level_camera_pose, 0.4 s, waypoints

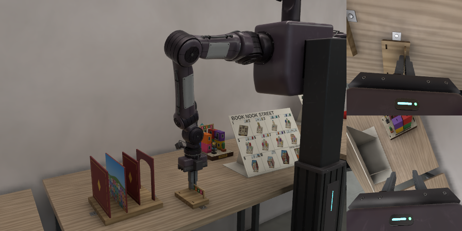R 517 166 1662, -30 95 -6, -21 0 98, 42. L 68 487 1058, 0 100 0, 85 0 53, 3. Base. Camera 532, 0 19 98, 100 2 0
R629541666470595494479500598042 L517622514500600500585500553003 B500500500

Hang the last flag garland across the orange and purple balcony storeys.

L517610515501600501587499550000
